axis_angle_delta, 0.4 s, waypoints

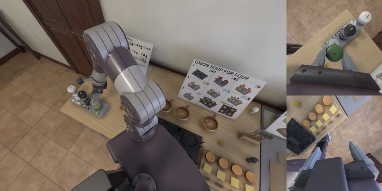R 239 -332 1174, 0 -1 -100, 0 -100 1, 94. L -42 519 1067, -39 17 -90, 38 92 1, 49. Base. Head 55 60. Camera -22 55 1688, 29 41 -87, 82 -57 0

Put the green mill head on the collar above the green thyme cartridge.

right position: 0.0 0.0 0.0
left position: -3.0 1.2 -0.5; gripper: 3.7
base: 0.0 0.0 0.0
head: -0.1 0.0
